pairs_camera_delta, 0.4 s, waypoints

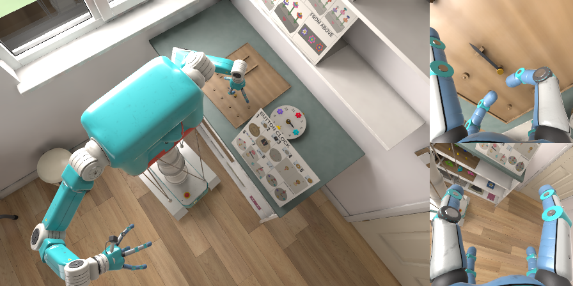R -273 367 1047, 65 -14 75, 34 93 -12, 126, tips 0 -73 123, 72 0 123, 0 72 123, -72 0 123. L 119 -288 1633, 1 32 95, 77 -61 19, 22, tips 0 18 111, 95 0 110, 0 -18 111, -92 0 112. Base. Camera 2346, 1 -32 -95

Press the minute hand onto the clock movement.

R: position x=+0 y=+0 z=+0 rotation rx=+0.1 ry=-0.1 rz=+0.0 thumb thumb_x=+0 thumb_y=+0 thumb_z=+0 middle middle_x=+0 middle_y=+0 middle_z=+0 ring ring_x=+0 ring_y=+0 ring_z=+0 | L: position x=-3 y=+1 z=+4 rotation rx=-0.1 ry=-1.6 rz=+0.3 thumb thumb_x=+0 thumb_y=+0 thumb_z=+0 index index_x=+1 index_y=+0 index_z=-1 middle middle_x=+0 middle_y=+0 middle_z=+0 ring ring_x=-4 ring_y=+0 ring_z=-4 | base forward=+0 left=+0 turn_left=+0.0
